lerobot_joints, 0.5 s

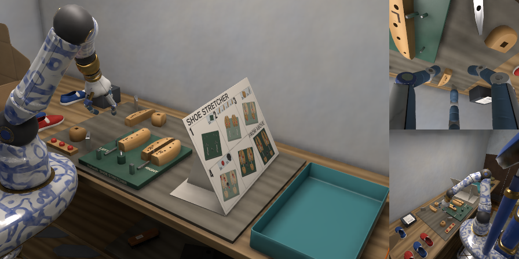R joints 66 33 92 132 -63 41 -17, 461 75 139, 38 8 -92, 9 99 12, 60, tips 0 -39 147, 33 19 146, -33 19 146. Torso joints 521. Base. Camera -501 -970 754, 74 50 -45, 57 -82 3
{"j1.pos": 66.3, "j2.pos": 33.1, "j3.pos": 92.0, "j4.pos": 132.1, "j5.pos": -63.3, "j6.pos": 41.0, "j7.pos": -16.8, "grip.pos": 43, "thumb_x.pos": 0.0, "thumb_y.pos": -38.7, "thumb_z.pos": 146.7, "index_x.pos": 33.1, "index_y.pos": 19.3, "index_z.pos": 146.4, "middle_x.pos": -32.5, "middle_y.pos": 19.0, "middle_z.pos": 146.1, "t1.pos": 521.0, "forward.pos": 0.0, "left.pos": 0.0, "turn_left.pos": 0.0}

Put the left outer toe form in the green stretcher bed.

{"j1.pos": 67.0, "j2.pos": 33.1, "j3.pos": 92.3, "j4.pos": 132.5, "j5.pos": -63.6, "j6.pos": 40.4, "j7.pos": -16.6, "grip.pos": 43, "thumb_x.pos": 0.0, "thumb_y.pos": -38.4, "thumb_z.pos": 146.6, "index_x.pos": 33.4, "index_y.pos": 19.4, "index_z.pos": 146.4, "middle_x.pos": -32.2, "middle_y.pos": 19.1, "middle_z.pos": 146.1, "t1.pos": 521.0, "forward.pos": -0.6, "left.pos": 33.0, "turn_left.pos": 0.0}
